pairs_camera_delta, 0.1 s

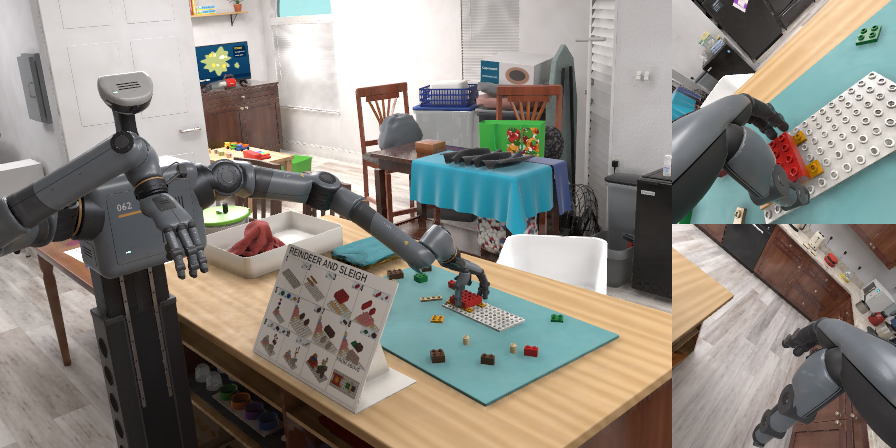R -297 72 1362, 8 95 30, 62 19 -76, 96, tips 17 -13 122, 29 106 123, 6 107 125, -18 107 121. L 380 208 1972, 8 95 30, -83 23 -51, 74, tips 17 -1 123, 28 -92 125, 6 -92 124, -13 -40 61. Base. Camera 862, -8 -95 -30

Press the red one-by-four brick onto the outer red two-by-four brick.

R: position x=+0 y=+0 z=+0 | L: position x=+0 y=+0 z=+0 grip=-2 thumb thumb_x=+0 thumb_y=-1 thumb_z=+0 index index_x=+0 index_y=+0 index_z=+0 middle middle_x=+0 middle_y=+0 middle_z=+0 ring ring_x=+0 ring_y=+0 ring_z=+4 | base forward=+0 left=+0 turn_left=+0.0
